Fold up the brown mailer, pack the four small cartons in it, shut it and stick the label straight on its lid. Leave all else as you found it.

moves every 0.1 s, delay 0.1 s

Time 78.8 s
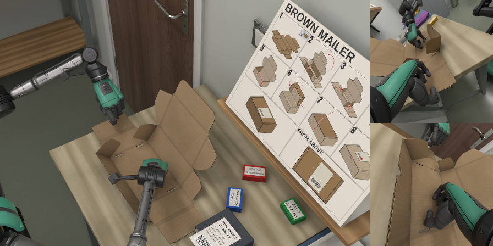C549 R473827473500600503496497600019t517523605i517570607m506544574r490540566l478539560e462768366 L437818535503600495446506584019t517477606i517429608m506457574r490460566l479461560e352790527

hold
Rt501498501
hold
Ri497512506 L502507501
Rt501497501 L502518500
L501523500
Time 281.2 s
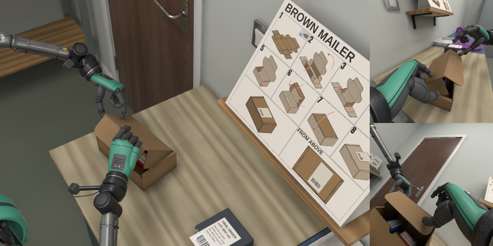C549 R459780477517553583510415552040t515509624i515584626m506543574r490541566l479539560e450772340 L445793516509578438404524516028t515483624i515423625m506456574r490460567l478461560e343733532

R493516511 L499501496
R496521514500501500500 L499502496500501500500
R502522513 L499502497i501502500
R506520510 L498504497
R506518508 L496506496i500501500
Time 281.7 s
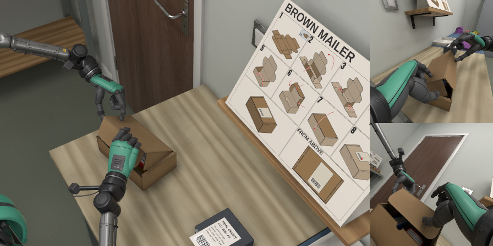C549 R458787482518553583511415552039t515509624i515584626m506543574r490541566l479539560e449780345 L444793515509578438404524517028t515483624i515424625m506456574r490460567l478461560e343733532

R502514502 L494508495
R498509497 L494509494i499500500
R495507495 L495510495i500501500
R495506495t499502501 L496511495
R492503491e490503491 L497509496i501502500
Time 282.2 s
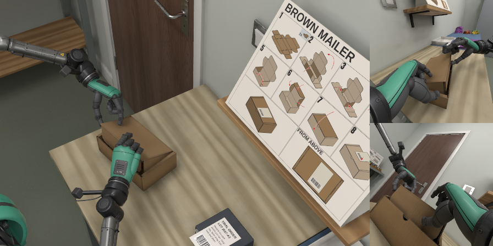C549 R458794482518553583511415552041t516507624i515584626m506543574r490541566l479539560e444786345 L442797513509578438404524516029t515483624i514422625m506456574r490460567l478461560e341735533

R489496484e492495484 L498507496
R491489476t500501500 L497510496
R498486471 L495516495
R504485471 L496517496
R506487474 L497514497
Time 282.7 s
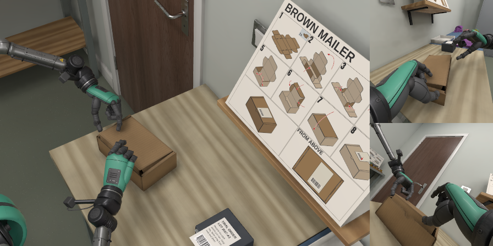C549 R455791471518553583511415552039t515510625i515584626m506543574r490541566l479539560e441779334 L440803511509578437404524517029t515483624i515422626m506456574r490460567l478461560e340738533

R505492484e490493485 L499509499
R502496494e493500494 L499503500i500503500
Re497502499 L500494500
R501500500 L500483500
L502476500502501500500
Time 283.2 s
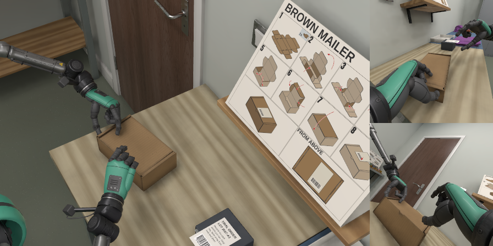C549 R457788466518553583511415552039t515510625i515584626m506543574r490541566l479539560e438777330 L440804511509577437404524517028t515483624i516424626m506456574r490460567l478461560e340737533

L503475500505502499500i500499500e497489500
L506478500509504499500e501488498
L509479502514505498500
L512480503519507497500
R500500500 L513483502524510496500
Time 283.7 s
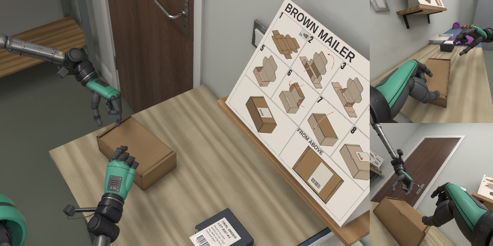C549 R457788466518553583511415552039t515510625i515584626m506543574r490541566l479539560e438777330 L442794511507584447406523524028t515483624i516424626m506456574r490460567l478461560e340731532

L516484502529512495500
L519486502533513494500e516474486
L521490502537515493500e519474483
L521495502539516493500e519476482
L515496502529512495500e513484487
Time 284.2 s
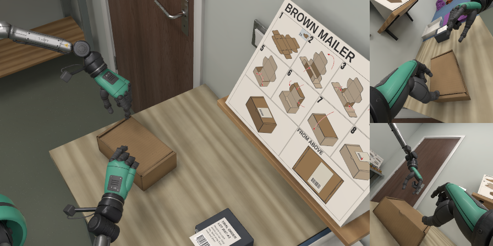C549 R457788466518553583511415552039t515510625i515584626m506543574r490541566l479539560e438777330 L452787515511599501417508556028t515483624i516423626m506456574r490460567l478461560e350715524

hold
hold
hold
hold
L500500499
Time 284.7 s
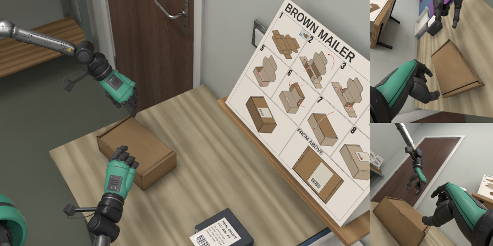C549 R457788466518553583511415552039t515510625i515584626m506543574r490541566l479539560e438777330 L455786516515597519422500562028t515483624i516423626m506456574r490460567l478461560e351713522

hold
L500501499
hold
hold
hold
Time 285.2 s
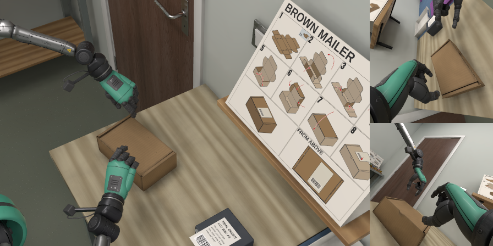C549 R457788466518553583511415552039t515510625i515584626m506543574r490541566l479539560e438777330 L455787516515597519422500562028t515483624i516423626m506456574r490460567l478461560e351714522

R506502483502505503500t500502500i500496500e496484487 Lt500499500i500501500
R511504468503509506500t500508500i500491500e491471476 Lt500494499i500506499m500500499r500500499l501500499
R512504459504511507500t500510500i500489500e477478472 Lt500499500i500501500m501500500l501500500
R516505456505512507500t500510500i500490500e460496473 Lt500493499i500507499m500500499r500500499l501500499
R521507453505513507500t500504500 Lt500501500i500499500m500500501l500501500
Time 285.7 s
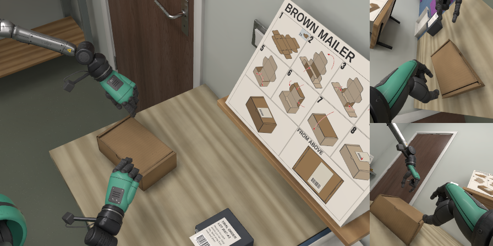C549 R461789453524551583523414546027t515517625i515575626m506543574r490541566l479539560e429770319 L455787516515597518422500562024t515480624i516426625m506456574r490460566l479461560e351714522

R524508452504513507500t500503500 Ll500501500
R526509453504511506500t500502499i500496499 Lt500503501l500500501
R528509454504510506500t500501500i500499500e469493487 Lr500500501
R529509456503509505500t500502500e471498491 Li499499500
R529510457502507504500e473499492
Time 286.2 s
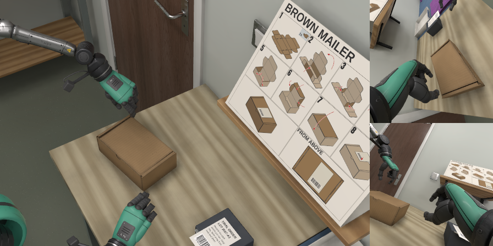C549 R473793432533548581539415535019t515522624i515569625m506543574r490541566l479539560e415766312 L455787516515597518422500562025t515481624i516426625m506456575r490460566l479461560e351714522

R530509458501505502500e483496495
R531510459501503501500e492497498
R533511462501502501500e500499500
R539511468e509504503
R539510476e514507505
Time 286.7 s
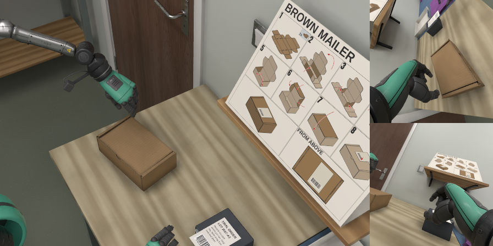C549 R491798409538548579546416529018t515523625i515571626m506543574r490541566l479539560e409765310 L455787516515597518422500562025t515481625i515425625m506456575r490460566l479461560e351714522

R525506487e511505504
Re503503502
R500500500
hold
hold
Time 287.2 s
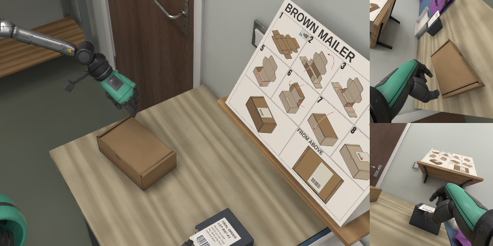C549 R499801404538548579546416529018t515523625i515571626m506543574r490541566l479539560e412766311 L455787516515597519422500562025t515481625i515425625m506456575r490460566l479461560e351713522

hold
L500499501
R500500500 L500499501
hold
hold
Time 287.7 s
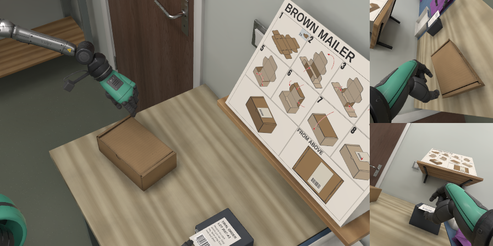C549 R499801404538548579546416529018t515523625i515571626m506543574r490541566l479539560e412766311 L455787516515597518422500562025t515481625i515425625m506456575r490460566l479461560e351714522

R508510504t500502500i500498500
R516519509t500506500i500494500
R521517512500499500500
R521509512t500506500i500494500
R518502510t500505500i500494500
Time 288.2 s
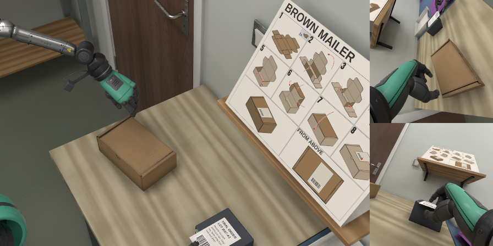C549 R505807407537548580546416529012t515528625i515566626m506543574r490541566l479539560e419770315 L455787516515597519422500562025t515481625i515425625m506456575r490460566l479461560e351714522

R513500508t499505500i500494500
R507500505t499505500i500493500
Rt500505500i501493500
Rt500506500i501493500
Rt500506499i500498499
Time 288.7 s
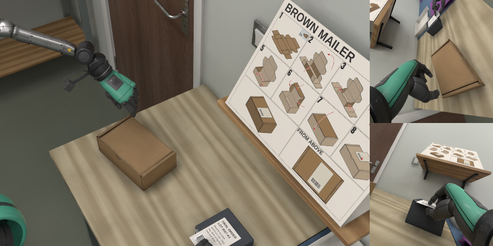C549 R511807411537548580546416529000t515535625i516558626m506543574r490541566l479539560e425771318 L455787516515597519422500562025t515481625i515425625m506456575r490460566l479461560e351713522

Rt500506500i500499499
Rt500503499i501492498
Rt501505498i502490497m500500497r500500497l500500498
Rl501500497
Rm500500497r500500497
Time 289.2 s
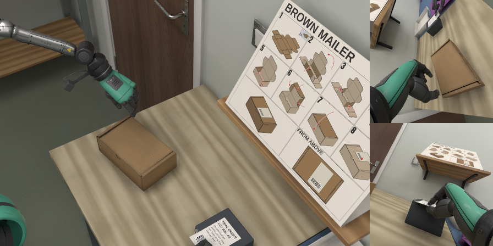C549 R511807411537547580545416529000t515540625i516555627m506543573r490541565l479539559e425771318 L455787516515597518422500562025t515481625i515425625m506456575r490460566l479461560e351714522

R499501500t500503499m500500497r500500497l501500497
Rm500500497r500500497
hold
R499499500m500501498r499501498l500501499
R499496500
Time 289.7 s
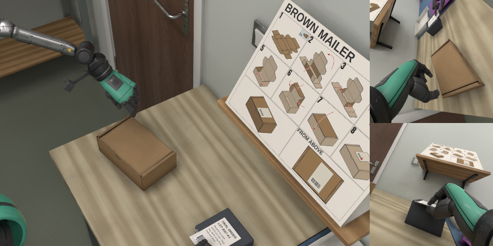C549 R511807411537547580546416529000t515540624i517555627m506543568r490540561l479539555e425771318 L455787516515597518422500562025t515481625i515425625m506456575r490460566l479461560e351714522

R500489500
R501481501
R502473502t501505499m500500499r500501499l500501499
R504466503t501507498
R503464502t501505499
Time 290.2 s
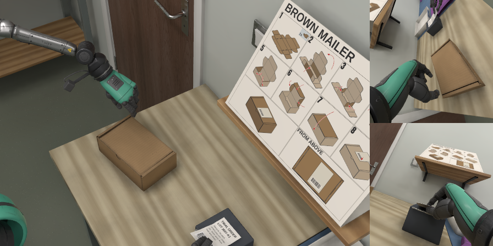C549 R511800411537548580546416529000t514538625i517550625m506544567r490541559l479540554e424768316 L455787516514597518422500562025t515481625i515425625m506456575r490460566l479461560e351714522

R501464501t501504499m500500501r500500501l501499501
R500476500
hold
R500498500
hold
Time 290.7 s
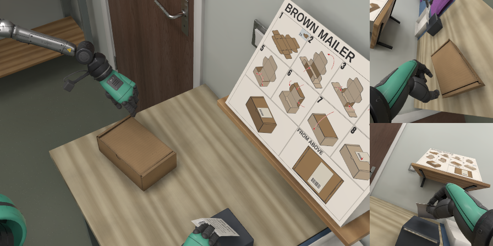C549 R512787412537548579546416529000t514539625i517550625m506544567r490542560l479540555e423764314 L455787516515597518422500562025t515481625i515425625m506456575r490460566l479461560e351714522

R498499503
R490499519503498501500
R482498536505496503500
R476498546506496503500
R473499548505496503500
